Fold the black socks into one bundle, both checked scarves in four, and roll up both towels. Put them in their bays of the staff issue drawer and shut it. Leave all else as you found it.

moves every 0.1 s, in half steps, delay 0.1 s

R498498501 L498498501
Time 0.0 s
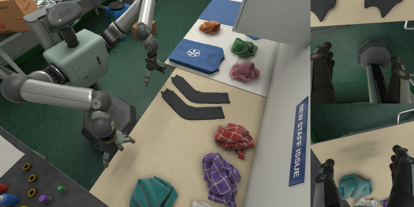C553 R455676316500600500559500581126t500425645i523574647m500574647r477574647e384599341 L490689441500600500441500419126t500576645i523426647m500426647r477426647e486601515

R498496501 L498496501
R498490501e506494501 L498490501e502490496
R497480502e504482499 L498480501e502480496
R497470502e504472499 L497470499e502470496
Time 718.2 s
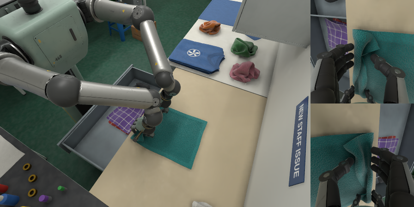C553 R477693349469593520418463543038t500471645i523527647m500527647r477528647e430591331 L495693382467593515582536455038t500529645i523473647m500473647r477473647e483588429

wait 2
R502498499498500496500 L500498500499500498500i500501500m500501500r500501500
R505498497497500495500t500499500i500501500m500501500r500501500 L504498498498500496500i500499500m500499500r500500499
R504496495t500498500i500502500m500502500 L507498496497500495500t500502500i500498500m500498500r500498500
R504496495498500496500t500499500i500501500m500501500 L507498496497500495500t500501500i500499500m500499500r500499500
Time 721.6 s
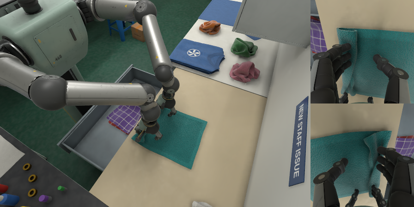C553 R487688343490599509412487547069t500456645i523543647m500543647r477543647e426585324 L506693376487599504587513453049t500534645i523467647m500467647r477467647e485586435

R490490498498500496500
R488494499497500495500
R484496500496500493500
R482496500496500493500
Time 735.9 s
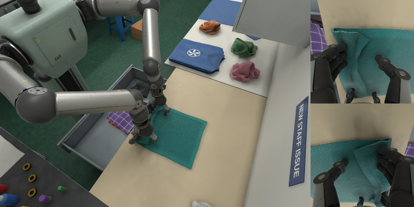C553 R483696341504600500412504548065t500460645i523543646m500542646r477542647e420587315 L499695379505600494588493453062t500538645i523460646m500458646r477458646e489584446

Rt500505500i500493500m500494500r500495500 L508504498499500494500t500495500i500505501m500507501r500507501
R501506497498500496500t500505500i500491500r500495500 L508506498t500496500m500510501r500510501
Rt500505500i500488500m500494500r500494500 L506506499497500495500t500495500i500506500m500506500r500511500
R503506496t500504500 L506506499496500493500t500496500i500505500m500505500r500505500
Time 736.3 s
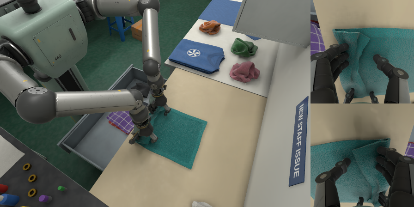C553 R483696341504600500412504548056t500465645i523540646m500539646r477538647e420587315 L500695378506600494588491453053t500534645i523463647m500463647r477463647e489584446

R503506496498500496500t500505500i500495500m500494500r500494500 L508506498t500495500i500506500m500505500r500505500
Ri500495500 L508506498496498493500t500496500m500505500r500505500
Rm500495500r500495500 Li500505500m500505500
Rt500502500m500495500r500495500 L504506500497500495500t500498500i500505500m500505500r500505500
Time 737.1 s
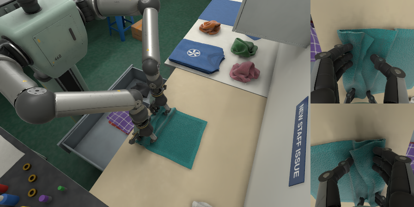C553 R484696341506600500412505548042t500471645i523532646m500531646r477530647e420587315 L501695378511599491588486454039t500528645i523471646m500471646r477471647e490584447

Lt500495499r500501500
R500504500497500495500 Lt500497499
R498502501495500491500i500498500m500499500r500499500 L501504502t500501500i500501500
R496500502494500489500t500498500i500500501m500501500r500502500 L499502503t500505500i500500501r500501500
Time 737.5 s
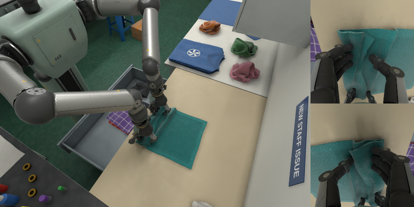C553 R484696341507600499412507548039t500471645i523529646m500528646r477528647e419587314 L501695378511599491588486454035t500524644i523472646m500472646r477472647e490584447

R496498502496500488500t500499500i500499500m500500501r500501500 L497502504t500504501i500502501m500502501r500502500
R493498504498500492500t500497500i500502501m500502501r500503500 L496502505t500505500i500499500m500499500r500499500
R488500507498500496500t500499500i500500501m500501500r500501500 L489502506t500502500i500500501m500500501r500501500
R486500508t500498500i500503500m500503500r500503500 L486502508t500504500i500497500m500497500r500497500
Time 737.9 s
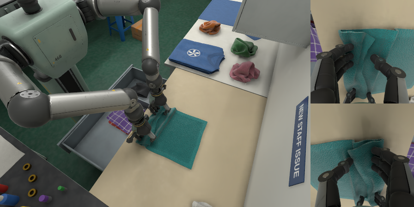C553 R483695341513599496413513548041t500470645i523528646m500528647r477529646e417586312 L501695378511599491588486454038t500528645i523473646m500473646r477473646e490583448

R484500508499500498500m500504500r500504500e496492497 L485502510499500498500t500501500i500497500m500498500r500498500
R481500508i500505500e500496500 L482500509t500503500i500494500m500495500r500495500
R481500508499500498500i500503501r500502501 L482500509t500500501i500495501m500496501r500497501
R484502508499500498500t500498500i500504501m500504500r500503501 L484502508499500498500t500502501i500493501m500494501r500495501
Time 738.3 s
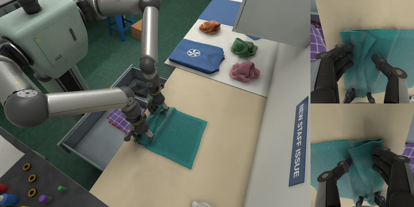C553 R480695343514599495413515547044t500469645i523530646m500530646r477531646e416585311 L498694379512599490587485454041t500531645i523472646m500471646r477471646e490583449

R484502508t500499500m500503501 L484502508t500501500m500496501
R484500508i500505500m500504500r500503500 L484502508t500502500i500494501m500494501r500495501
R484500508499500498500t500499500i500505501 L484502508i500494500r500495500
R488494507500500500500 L488496507501500502500
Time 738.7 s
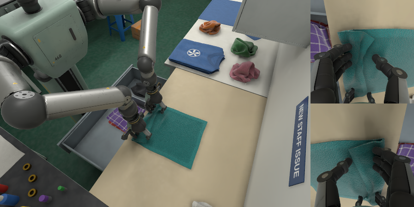C553 R477695344515599495413516547047t500468645i523531646m500532647r477532647e415584310 L495694381513599490587484454045t500532645i523469647m500469647r477469647e490582451

R493484504503500505500 L493486504503500505500m500496500
R500478500504500507500m500501500 L498476501504500507500
R502474499504500507500i500501500 L502472499504500507500i500498500m500499500
R500472500504500507500t500501500i500499499 L502472499504500507500i500504500m500503500r500503500
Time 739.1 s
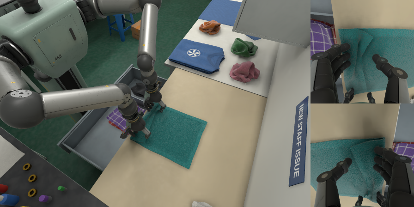C553 R476692344512599497413512548049t500467645i523535647m500534646r477533647e415583309 L494691381509599492588488454050t500533645i523464646m500465647r477465647e490581451

R500472500504500507500t500504499i500497499m500499500r500498500 L500474500504500507500t500497499i500501500m500502500r500502500
R500474500505498509500t500500499 L500474500504502507500t500496499i500502500e492484486
R500474500505498509500t500501500i500499500r500499500 L499474498505502509500t500501500i500502500m500502500r500502500
R500480500503500505500t500498500i500499500m500497500r500499500 L499478498t500502500i500503500r500502500
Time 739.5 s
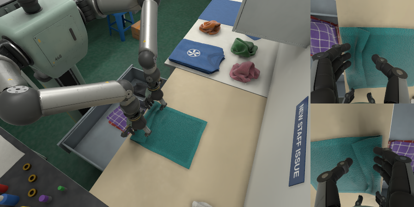C553 R477686345506600500412505547047t500469645i523532646m500534646r477532647e415580310 L495686381503600495588495453046t500530644i523466646m500467647r477467647e489577451

Ri500499500r500499500
Rm500498500
hold
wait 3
R498500501 L501500502
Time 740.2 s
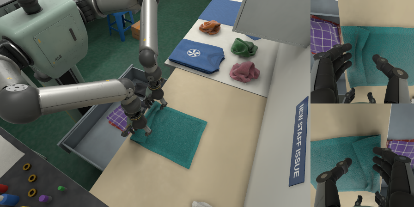C553 R477684344504600501412503547046t500467645i523532646m500531646r477532647e415579311 L495684381502600496588496453047t500533645i523469647m500468647r477468647e489576450

hold
hold
R497500499 L497500504m500501500
R494504497501494502500t500503500i500496500m500496500r500496500 L496504514501504502500t500497500i500504500m500505500r500504500
R489510497501490502500t500502500i500499500m500499500r500499500 L497508524503508501500t500496500i500505500m500506500r500505500
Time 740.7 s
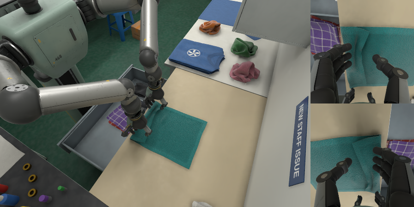C553 R477685344504600501412503547046t500467645i523532646m500531646r477532647e415579311 L495684381502600496588496453047t500533645i523469647m500468647r477468647e489576450

R487512498501488502500t500505500i500498500m500498500r500497500 L497510529503512501500t500496500i500505500m500506500r500505500
R486512496501488502500t500502500i500498500m500498500r500498500 L496510527502512504500t500496500i500504500r500504500
R488510495499488503500i500499500m500499500 L496510522502512504500t500498500i500501500r500501500
R489510497500488504500t500504499i500497499m500497499r500497499 L497512520501512502500t500495499i500503499m500503499r500503499
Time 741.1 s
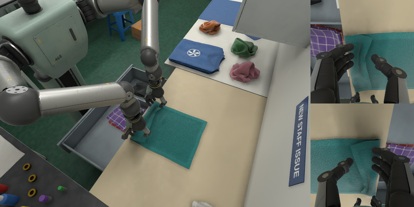C553 R475687343503600502408502540041t500470645i523529646m500529646r477529647e414580310 L495686387500600497584499446037t500529645i523474646m500474647r477474647e490576453

R492510498502486504500t500500501i500500501m500501500r500499500 L496512518501512502500t500498500i500501500m500501500r500501500
R492510498501488502500t500503500i500499500m500499500r500498500 L497510515501510502500t500498500i500501500m500502500r500502500
R495510498501488502500t500500501r500500501 L498510510501510502500t500500501m500499500r500500501
R497510499501488502500i500499500 L499510507501510502500
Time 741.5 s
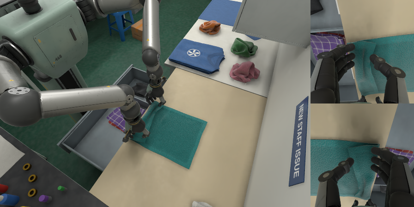C553 R473690343500600503405499531039t500472645i523528647m500528646r477527646e415581310 L494689390498600498579501439032t500526644i523475646m500476647r477475646e490577455

R498510501t500499500i500499500e510504510 L497510504501508502500
R498510501e506502506 L498510501
R498510501 L498512501r500500499
R496510502r500500499 L498510501
